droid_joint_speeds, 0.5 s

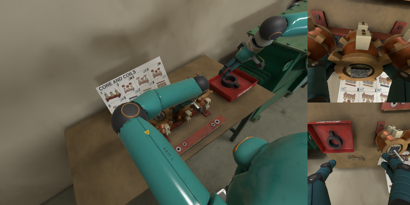R joints 94 92 -64 125 87 -79 -32, 467 -289 270, 38 -1 -93, -1 100 -1, 110, tips 0 -64 145, 12 63 147, -12 63 147. L joints 113 35 -92 101 74 -74 8, 503 -10 150, 37 3 -93, -6 100 1, 85, tips 0 55 145, 12 -46 146, -12 -49 147. Torso joints 451. Base. Camera 153 271 755, 60 -22 -77, -52 -84 -16

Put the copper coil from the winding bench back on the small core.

[0.00, 0.00, 0.00, 0.00, 0.00, 0.00, 0.00, 0.22, 0.000, 0.011, 0.000, 0.000, -0.013, 0.000, 0.000, -0.014, 0.000, 0.00, 0.00, 0.00, -0.01, 0.00, 0.00, -0.01, 0.29, 0.000, 0.090, 0.013, 0.000, -0.072, 0.012, 0.000, -0.072, 0.010, 0.000, 0.000, 0.000, 0.000]
